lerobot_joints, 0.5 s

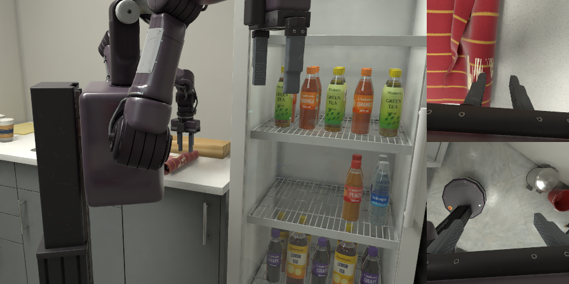R joints 166 -17 119 94 -78 111 42, 255 -438 1351, 0 0 -100, 0 -100 0, 110. L joints 18 131 -40 115 -58 28 -24, 292 531 993, 0 0 -100, 80 -60 0, 36. Torso joints 712. Base. Camera 32 -971 1398, 24 94 -24, 97 -24 2
{"right_j1.pos": 166.1, "right_j2.pos": -17.0, "right_j3.pos": 119.1, "right_j4.pos": 93.6, "right_j5.pos": -78.4, "right_j6.pos": 110.8, "right_j7.pos": 42.1, "right_grip.pos": 100, "left_j1.pos": 18.3, "left_j2.pos": 130.9, "left_j3.pos": -40.4, "left_j4.pos": 115.2, "left_j5.pos": -57.7, "left_j6.pos": 27.5, "left_j7.pos": -24.4, "left_grip.pos": 32, "t1.pos": 712.3, "forward.pos": 0.0, "left.pos": 0.0, "turn_left.pos": 0.0}

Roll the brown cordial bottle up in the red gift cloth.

{"right_j1.pos": 166.1, "right_j2.pos": -17.0, "right_j3.pos": 119.1, "right_j4.pos": 93.6, "right_j5.pos": -78.5, "right_j6.pos": 110.7, "right_j7.pos": 42.1, "right_grip.pos": 100, "left_j1.pos": 17.0, "left_j2.pos": 129.1, "left_j3.pos": -38.4, "left_j4.pos": 115.2, "left_j5.pos": -58.3, "left_j6.pos": 26.4, "left_j7.pos": -23.0, "left_grip.pos": 32, "t1.pos": 712.5, "forward.pos": 0.0, "left.pos": 0.0, "turn_left.pos": 0.0}
